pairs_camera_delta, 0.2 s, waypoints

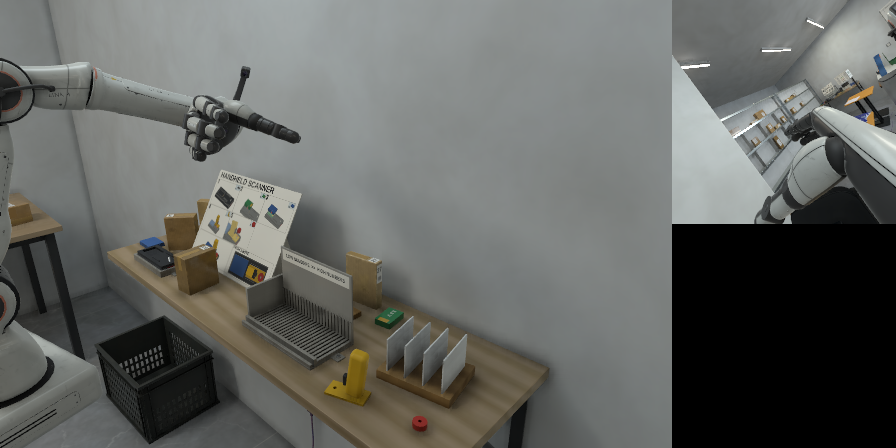R -131 -157 803, 75 34 -57, -61 0 -79, 136, tips 21 -15 175, 30 148 177, 6 149 178, -18 150 173, -40 147 146. Base. Camera 643, -3 -94 -35

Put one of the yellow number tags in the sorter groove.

position x=+0 y=+0 z=-1 index index_x=-1 index_y=+0 index_z=+0 middle middle_x=+0 middle_y=-2 middle_z=+0
